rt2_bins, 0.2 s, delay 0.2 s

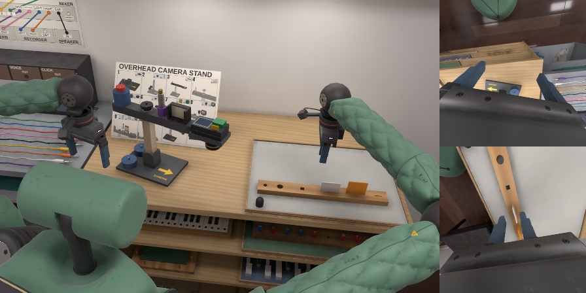R 807 -278 171, 0 0 -100, 95 30 0, 30. L 393 300 237, 0 0 -100, 0 100 0, 110. Base. Camera -276 -446 966, 72 36 -59, 45 -89 2

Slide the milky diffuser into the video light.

0 130 120 110 128 128 128 185 128 128 128 128 128 128 0 128 128 128
